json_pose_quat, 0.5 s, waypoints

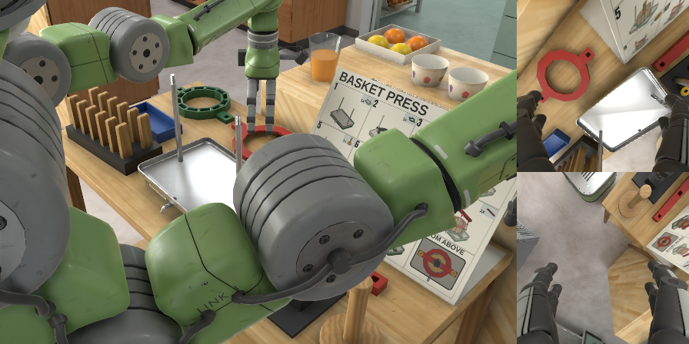R 570 -329 324, 0 0 -100, 64 77 0, 126, tips 18 -74 147, 18 74 147, -18 74 147, -18 -74 147. L 662 329 178, 0 0 -100, -61 -79 0, 126, tips 18 91 135, 18 -91 136, -18 -91 136, -18 91 136. Base. Camera 85 -482 728, 47 67 -58, 82 -57 1
{"right": {"position": [0.570, -0.329, 0.324], "rotation": [0.000, 0.340, 0.940, 0.002], "gripper": 0.126, "thumb": [0.018, -0.074, 0.147], "index": [0.018, 0.074, 0.147], "middle": [-0.018, 0.074, 0.147], "ring": [-0.018, -0.074, 0.147]}, "left": {"position": [0.662, 0.329, 0.178], "rotation": [0.002, -0.947, 0.320, 0.000], "gripper": 0.126, "thumb": [0.018, 0.091, 0.135], "index": [0.018, -0.091, 0.136], "middle": [-0.018, -0.091, 0.136], "ring": [-0.018, 0.091, 0.136]}, "base": [0.000, 0.000, 0.000]}

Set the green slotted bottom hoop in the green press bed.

{"right": {"position": [0.570, -0.330, 0.324], "rotation": [0.000, 0.340, 0.940, 0.004]}, "left": {"position": [0.661, 0.328, 0.178], "rotation": [0.003, -0.947, 0.320, 0.001], "thumb": [0.018, 0.091, 0.136]}, "base": [0.007, 0.045, -0.002]}
